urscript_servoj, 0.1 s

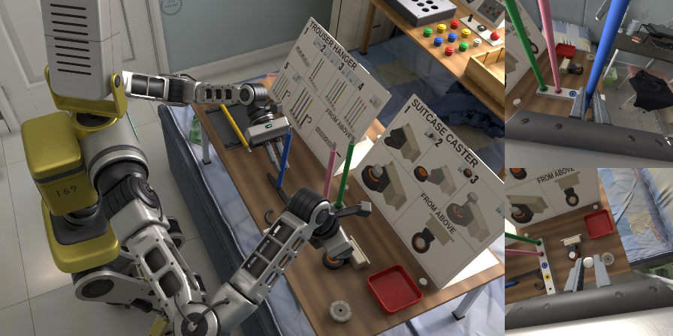R joints 32 80 -11 110 -103 88 26, 444 -433 525, 47 -3 -88, -7 -100 0, 19. L joints 52 12 -51 92 82 -61 146, 443 -135 472, 0 -88 -47, -100 1 -1, 13. Torso joints 338. Base. Camera 30 -881 1455, 26 60 -76, 91 -40 0
servoj([0.5660, 1.3949, -0.1887, 1.9241, -1.8048, 1.5427, 0.4488]) # right
rq_move(211) # right
servoj([0.9131, 0.2059, -0.8974, 1.6134, 1.4303, -1.0685, 2.5557]) # left
rq_move(226) # left
set_torso([0.338])
set_base([0.000, 0.000, 0.0000])

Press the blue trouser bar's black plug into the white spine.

rq_move(254) # right
servoj([0.8517, 0.1297, -0.8900, 1.5535, 1.4448, -0.9789, 2.4711]) # left
rq_move(255) # left
set_base([0.000, 0.000, 0.0002])
